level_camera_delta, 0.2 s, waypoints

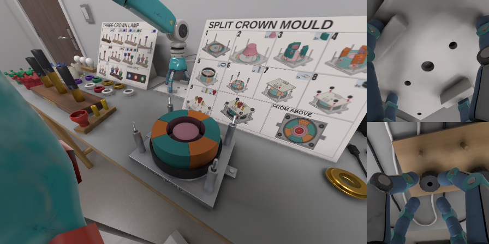R 660 201 -148, 0 100 -1, 13 -1 -99, 34, tips 0 -24 124, 25 0 123, 0 24 123, -24 0 123. L -23 229 580, 0 100 -1, 86 -1 -51, 126, tips 0 73 124, 68 0 124, 0 -72 124, -69 0 124. Base. Head 43 38. Camera 250, 0 62 78, 100 0 0

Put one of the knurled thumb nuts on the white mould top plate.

R500500500i500500500m500500500r500500499 L496491494t500500500i490500502m500499500r510500502 B500500500
